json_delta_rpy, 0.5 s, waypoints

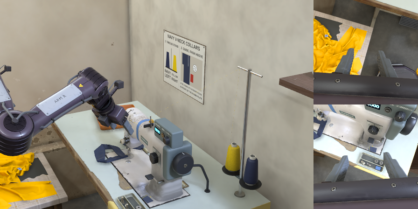R 478 -370 1096, 56 9 -82, 16 -99 0, 68. L 431 392 985, 42 -5 -91, -10 -100 1, 45. Base. Camera -358 -1400 1724, 65 66 -38, 71 -70 -1

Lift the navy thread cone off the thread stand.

{"right": {"position": {"x": -1.8, "y": 1.4, "z": 1.2}}, "left": {"position": {"x": -1.5, "y": 1.3, "z": 0.0}}, "base": {"forward": 32.9, "left": -16.3, "turn_left": -1.3}}
